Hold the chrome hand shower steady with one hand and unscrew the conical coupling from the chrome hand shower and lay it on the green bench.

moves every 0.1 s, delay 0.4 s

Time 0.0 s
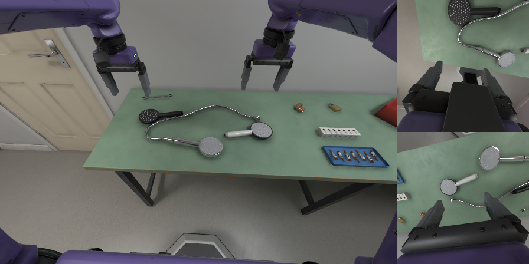C550 R546568354500600500400500504094e559514271 L444570348500600500600500496094e432508265

hold
R497503499500503500500 L501502499500499498500
R493507498499507501496 L503505497500498495493
R483515496499515502500 L506511494499495489500
R473524493498525503497 L509517491498492483494
R464533491497533503500 L513522488498490477500
R459538490497538504497 L515525487498488474494
R457541489497540504500 L516526486498488472500
R457541489497541505496e478503499 L516526486498488471494
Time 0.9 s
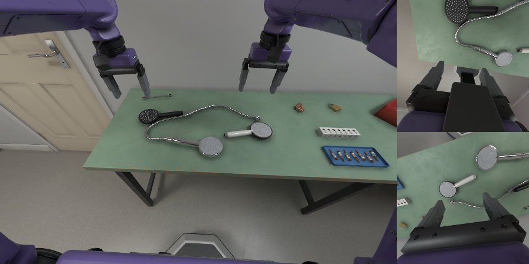C550 R542572353498600499402498518087e556514270 L445572346509600499600491500081e428508264

R457541489497541505500e484504501 L516526486497487471500
R456541490497541505497e492504504 L516525486497487471494
R456541490497541505500e497505506 L515525487497487471500
R456541490497541505497e495506507 L515524487498487471494
R456541490497541505500e495507508 L514524487498487471500
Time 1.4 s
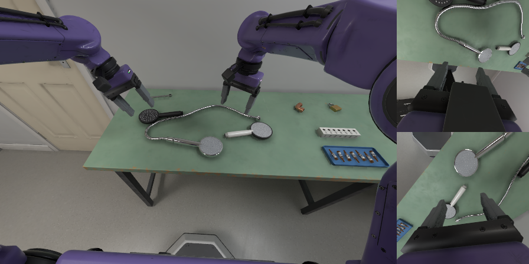C550 R525588349492600497426496567080e546515270 L451583341546589501588455516069e413510261

R456541490497541505497e494508510 L514523487498487471495
R457541490497541505500e495509512 L513523487498488472500
R458539491497540505500e492510511 L512522488498488473500
R464534492497534504500e489510508 L510519490498490477500
R472525494498526504500e490508506 L508514492498492482500
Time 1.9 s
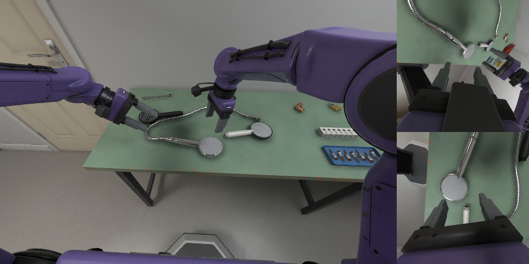C550 R507604345485599500475496597071e544517273 L457593336576564510559426532052e394519259

R483516496499516502500e494505503 L505509495499495489500
L503505497499497494497
R498503499500503501500 L502502499500499498497
hold
hold
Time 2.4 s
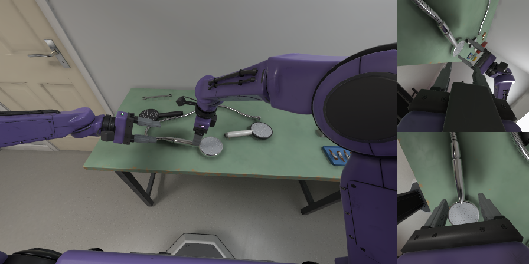C550 R494617342480598504519500598071e541521276 L462600332590539520529413540052e379535258

hold
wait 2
R499505500500500500488
R498512499500500500476
R497519499
R496524500500500500493e497510510
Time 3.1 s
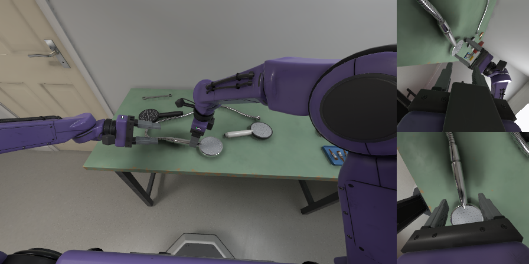C550 R493618341480598504521500598071e540521276 L462600332590537521527413540049e378536258

R495525500e497512511
R495524501e497512511
R496519500e498510509
R497514500e500507507
Re502504505
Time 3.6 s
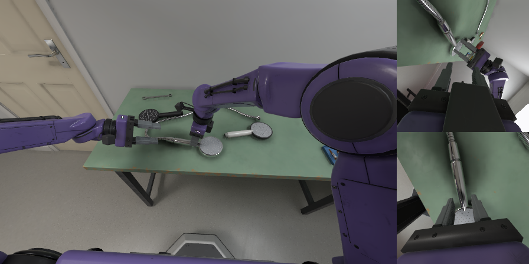C550 R492624341480598504521500598040e539524279 L462600332590537521527413540049e378536258

R500503500500500500497
R500502500500500500497
R500502500500500500494
hold
R500502500500500500468 L500500500
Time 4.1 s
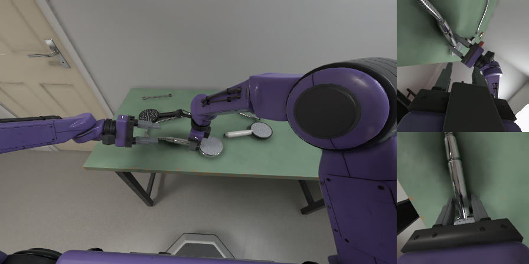C550 R491630342480598505521500598040e539527282 L462601332590537521527413540049e378536258

hold
hold
hold
hold
hold
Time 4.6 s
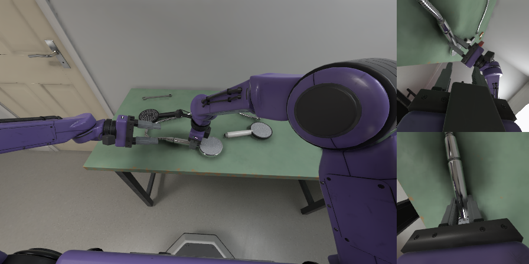C550 R491630342480598505521500598024e539527282 L462601332590537521527412540049e378536258

R500497500 L500500501
R500492500
R499482498500502500500 L501501502
R499473495500504500500 L502501502
R497470488500509500500 L503502502
R496470483500513500500 L503502502500500500497
R495472479500515500500 L503502502500500500497
R495473477500517500500 L502502502
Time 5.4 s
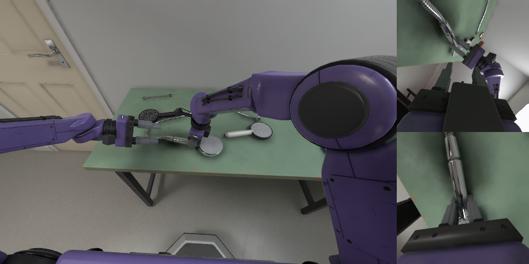C550 R491626341480598505523500597024e539525280 L462601332590537520527413540049e378536258

R495474476500517500500 L502501502
R495475477500517500500 L502502502
R496479481500514500500 L502501502
R497484486499511500500 L502501502
R498491491
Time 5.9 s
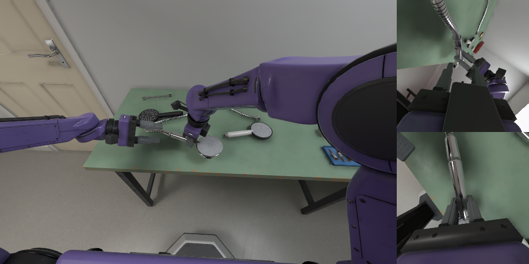C550 R489615333481598509542500591024e537516268 L463602333591537520527413540046e378537260

R499495496
hold
hold
hold
L504503504500500500497
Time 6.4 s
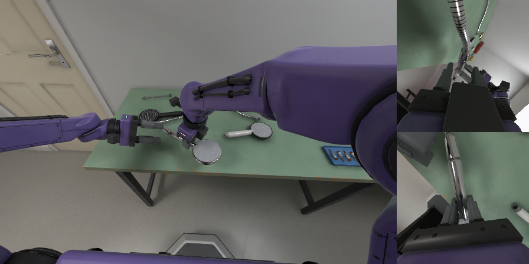C550 R487609327483598511555500584024e534513260 L464602334591537520527413540046e379537261

L508507509500500500494
L513511514
L516514517500500500497
L517514518
L517514518
L514510515
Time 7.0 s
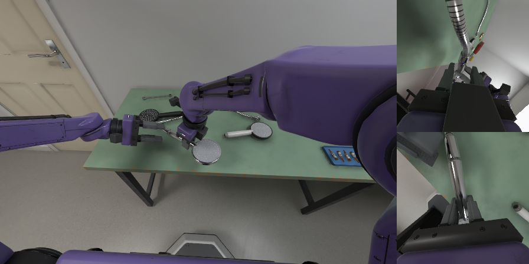C550 R487609327483598511555500584024e535512259 L466604336591537520527413540040e379538264

L510508511
hold
L502502502500499500463
L500501500498499502500
L499501499495500504500
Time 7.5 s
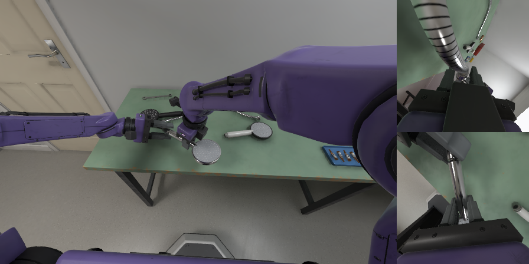C550 R487609327483598511555500584024e534512259 L472609343591537520527413540037e383542273

L499502499489500508500
L499503498482500512500
L499504497475500517500
L498505496469499521500
R501499500501500499500 L497505495465499524500
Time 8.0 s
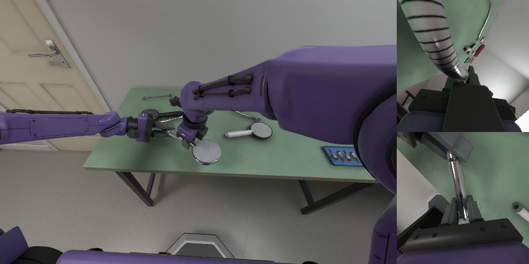C550 R487609327482598511555501584024e535513260 L472610343589541519530415544023e385539275

L497505494463499526500
L496504494462500527500
L496503493462500527500
L495502493463500527500
R500499500500499501500 L495501493464500525500
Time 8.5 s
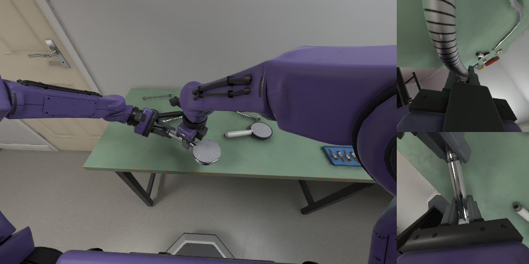C550 R487609328483598512555500583024e534512259 L471611342575566496547450572023e407525280

L496500494470500521500
L497500495478500515513
R500499499 L499501498494501505500
L502501501510500494500
L504500505529500481500
